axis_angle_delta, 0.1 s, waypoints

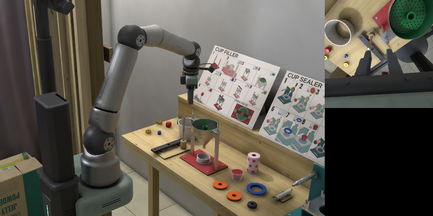R 546 94 268, 0 0 -100, -57 -82 0, 30. Camera -679 -1346 1075, 55 73 -41, 80 -60 0

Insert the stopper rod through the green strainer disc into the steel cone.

position: 0.0 2.1 -1.3; rotation: 0.00 0.01 -1.00 3.2
